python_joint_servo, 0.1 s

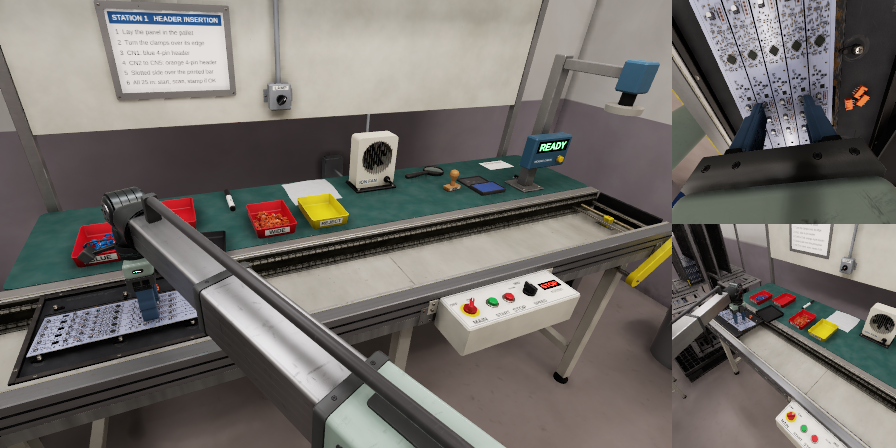R joints -69 91 207 207 3 -99 114, 360 829 9, -9 -10 -99, 70 70 -14, 51. Camera -52 264 566, 81 31 -50, 38 -92 4
arm.servo_j([-1.201, 1.590, 0.207, 0.207, 0.047, -1.720, 1.988])
arm.gripper.move(0.051)

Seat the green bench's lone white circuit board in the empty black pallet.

arm.servo_j([-1.201, 1.587, 0.208, 0.208, 0.059, -1.720, 1.989])
arm.gripper.move(0.047)
